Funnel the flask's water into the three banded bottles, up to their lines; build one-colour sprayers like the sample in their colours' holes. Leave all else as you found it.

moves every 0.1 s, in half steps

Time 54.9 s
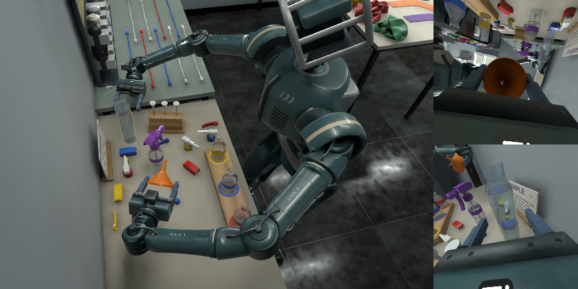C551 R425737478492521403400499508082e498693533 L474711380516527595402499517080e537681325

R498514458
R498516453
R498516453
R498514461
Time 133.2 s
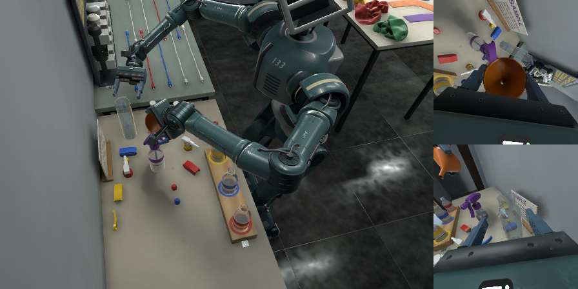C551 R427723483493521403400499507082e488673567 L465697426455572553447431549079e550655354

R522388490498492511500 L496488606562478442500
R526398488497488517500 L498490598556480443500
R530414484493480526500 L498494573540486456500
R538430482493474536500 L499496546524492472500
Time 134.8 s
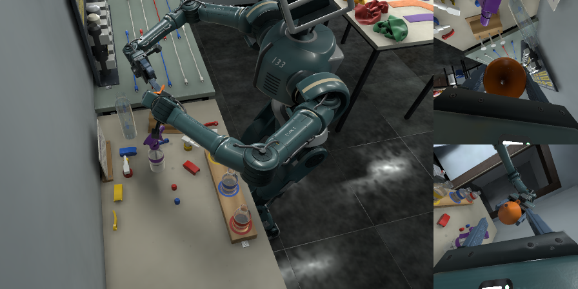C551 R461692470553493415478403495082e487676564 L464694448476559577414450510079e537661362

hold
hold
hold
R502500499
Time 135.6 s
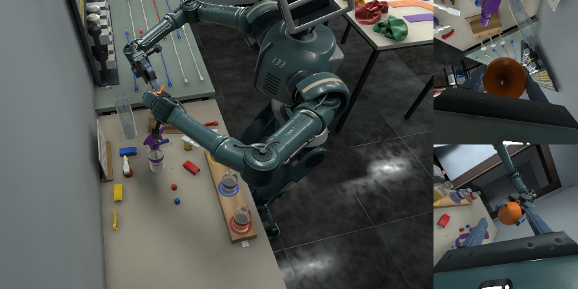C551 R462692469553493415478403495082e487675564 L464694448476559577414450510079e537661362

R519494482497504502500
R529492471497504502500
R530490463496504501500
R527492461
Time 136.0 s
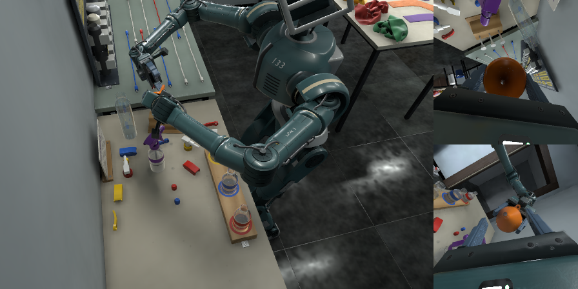C551 R468690463550490414479402498082e487675565 L464694448476558577414450510079e537662362

R522496464
R516498473
R511498483
hold
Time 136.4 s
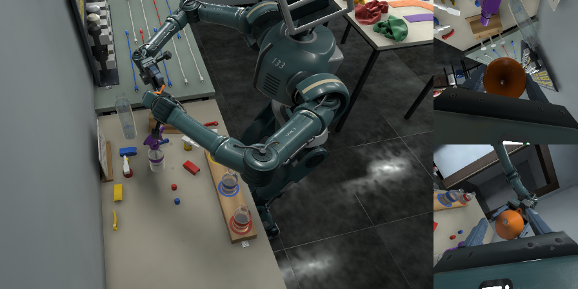C551 R471689458550490414478402498082e487675563 L464694448476558577414450510079e537662362

hold
hold
R500500500500500500460
R500500500500500500460
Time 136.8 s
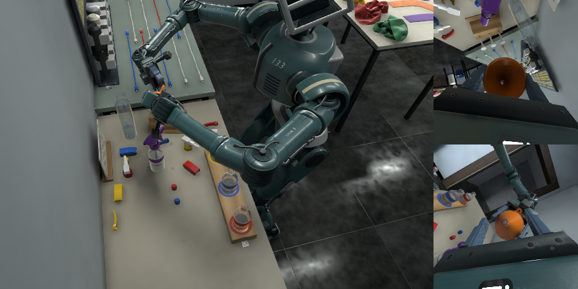C551 R471689458550490414478402498078e487675563 L464694448476558577414450510079e537662362

R500500500500500500460
R500500500500500500460
R500500500500500500460
R500500500500500500460
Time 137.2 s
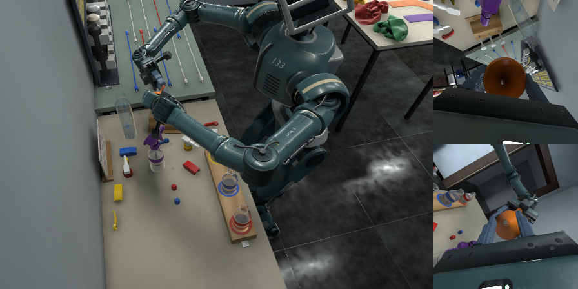C551 R471689458550490414478402498038e487675563 L464694448476558577414450510079e537662362

R500500500500500500466
hold
hold
hold
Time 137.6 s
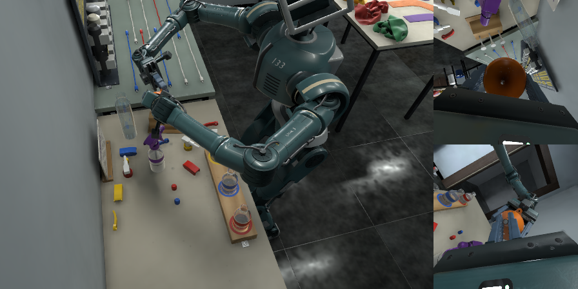C551 R471689458550490414478402498011e487675563 L464694448476558577414450510079e537662362

hold
hold
hold
hold
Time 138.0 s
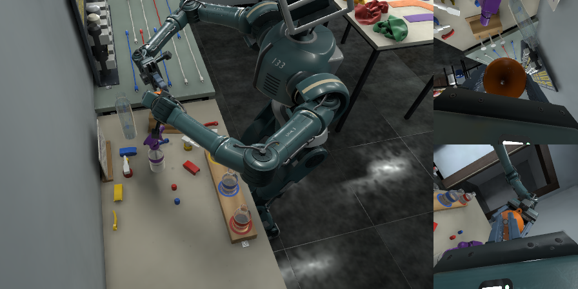C551 R471689458550490414478402498011e487675563 L464694448476558577414450510079e537662362

hold
hold
L500500500500498500525
hold
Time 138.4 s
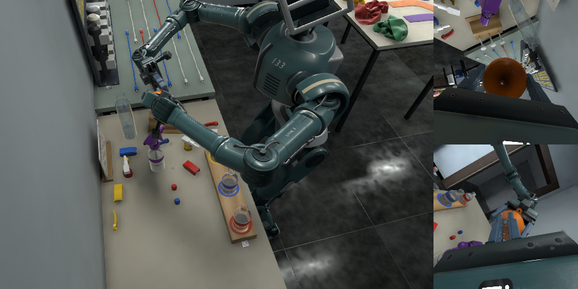C551 R471689458550490414478402498011e487675563 L464694448475558577414451510085e537662362

L500500500500500500500
hold
hold
hold
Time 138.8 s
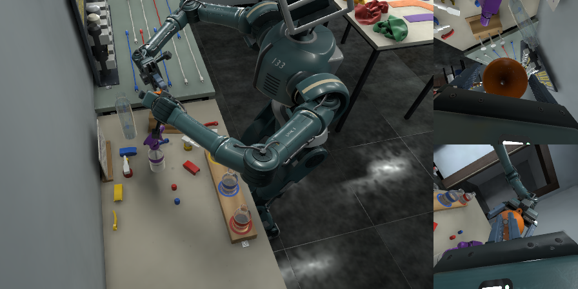C551 R471689458550490414478402498011e487675563 L464694448475558577414451510104e537662362

L501494494
L506488484
L511476466
L519464446
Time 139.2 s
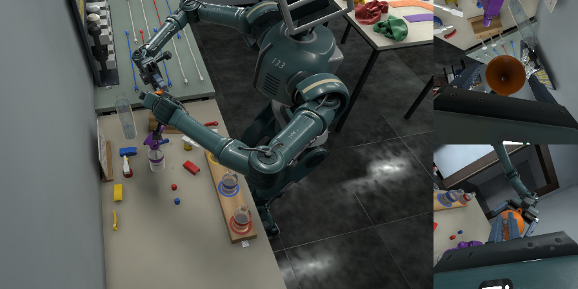C551 R471689458550490414478402498011e487675563 L465691443475558577414450510104e540661360

R491500497499500503500 L537462432e554488462
R476500492 L561472426e574490453
R450500483499502506500 L576484423
R419502472498504511500 L585492422
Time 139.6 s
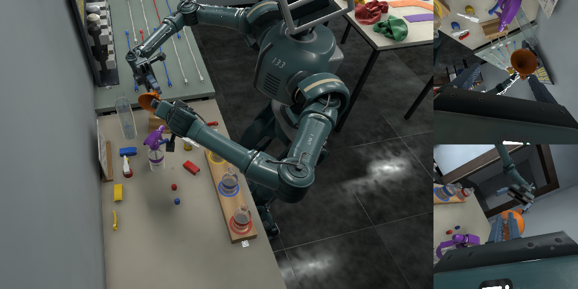C551 R463690455550492414482402499011e485675559 L479685427475558577414450510104e555660351

R407500466496506522500 L584494424
R417502462491510537500 L578496429
R438504462487514557500e488494446 L559496448
R463506460485516578500e493484476 L529500476
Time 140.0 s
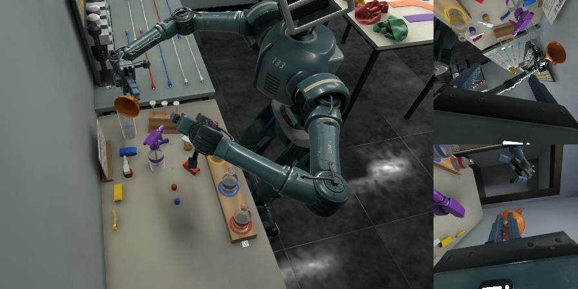C551 R447690447544500410515401507011e480676543 L494684415475558577414450510104e574663344

R479506461485516592500 Le509494499
R486506461488514597500 L498500501
R489504462490510600500
R491506461493504601500
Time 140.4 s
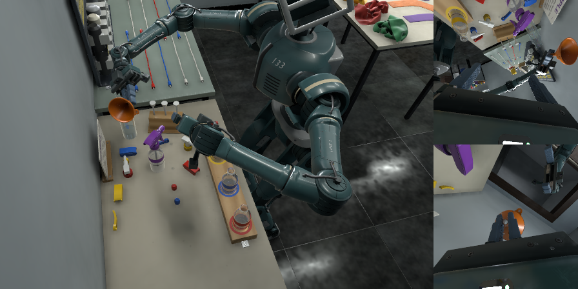C551 R445692438529518406577438512011e480673544 L494684415475558577414450510104e575662344

R489506462497500600500
R489506462502496600500
R490506463506492599500
R490506463511488599500
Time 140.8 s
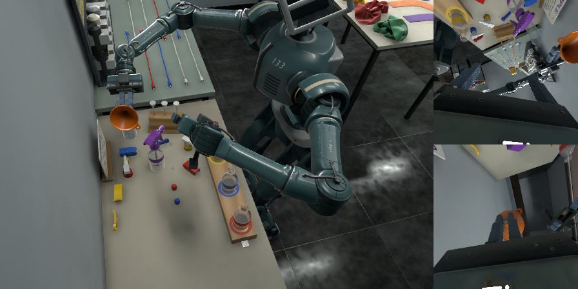C551 R442693430513535407599506516011e480670542 L494684415475558577414450510104e575662344

R488504465515484598500e498464479
R488504465517480597500e497456471
R491504465522476594500e499454467
R491506465526474593500
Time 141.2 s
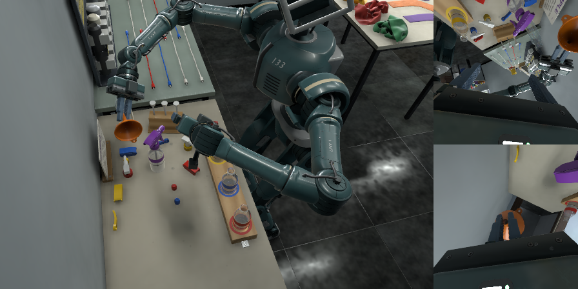C551 R440694422496550414567566535011e479661536 L494685415475558577414450510104e575661344

R488502465529472591500
R489502466534468588500
R489502466538464585500
R488502467543462582500
